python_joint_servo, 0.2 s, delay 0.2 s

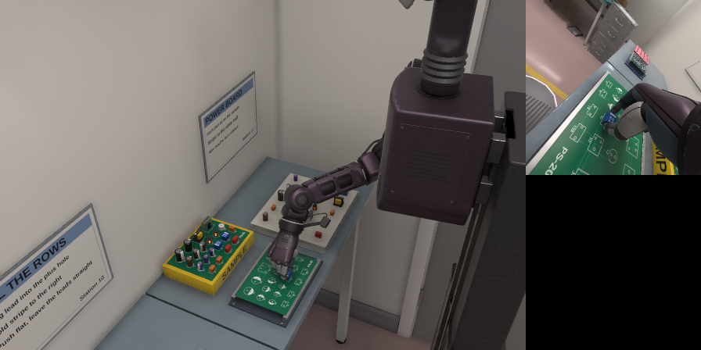R joints 7 32 -43 96 58 -55 -54, 326 -62 833, -1 0 -100, 15 99 0, 6, tips 12 26 104, 13 51 105, 6 38 52, -9 36 47, -18 36 43. Torso joints 838. Base. Camera 63 790 1792, 28 -76 -59, -94 -33 -3
arm.servo_j([0.118, 0.560, -0.742, 1.681, 1.019, -0.959, -0.939])
arm.gripper.move(0.006)
arm.move_thumb(0.012, 0.026, 0.104)
arm.move_index(0.013, 0.051, 0.105)
arm.move_middle(0.006, 0.038, 0.052)
arm.move_ring(-0.009, 0.036, 0.047)
arm.move_little(-0.018, 0.036, 0.043)
torso.move(0.838)
base.move(0.000, 0.000, 0.000)

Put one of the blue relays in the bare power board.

arm.servo_j([0.102, 0.527, -0.726, 1.611, 1.024, -0.923, -1.005])
arm.gripper.move(0.000)
arm.move_thumb(0.018, 0.066, 0.080)
arm.move_index(0.021, 0.014, 0.081)
arm.move_ring(-0.009, 0.035, 0.047)
